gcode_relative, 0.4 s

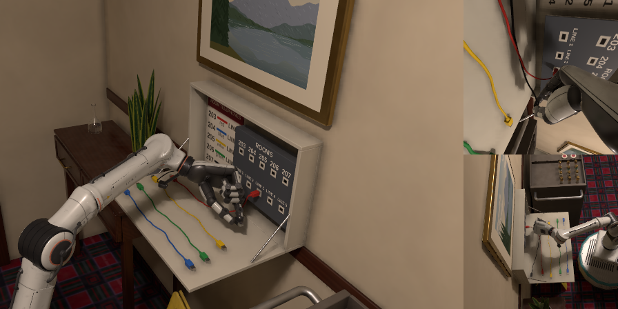R 655 213 72, 32 -79 -53, 93 38 -1, 1, tips 20 47 177, 24 78 178, 9 62 91, -14 58 81, -31 59 73. Base. Camera 298 -845 821, 27 86 -44, 96 -26 7

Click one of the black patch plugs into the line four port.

G91 G1 X-1.9 Y0.7 Z19.2 A0.0 B0.0 C13.7 S0.0
M100 (thumb) 0.9 8.0 -3.2
M100 (index) 1.3 -7.9 -3.9
M100 (middle) 0.0 1.4 -0.9
M100 (ring) 0.3 1.3 -1.0
M100 (little) -0.6 1.1 -0.9
